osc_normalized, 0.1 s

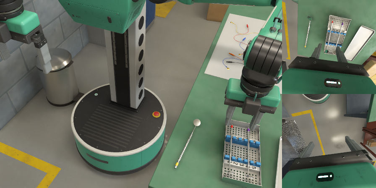R 598 115 284, 0 0 -100, 0 100 0, 110. L 440 612 132, 0 0 -100, -14 99 0, 50. Camera 952 558 674, -65 -28 -70, -40 92 0

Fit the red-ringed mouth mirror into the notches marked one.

[0.000, 0.000, 0.000, 0.000, 0.000, 0.000, -1.00, 0.000, 0.002, 0.007, -0.002, 0.002, 0.001, 0.10]
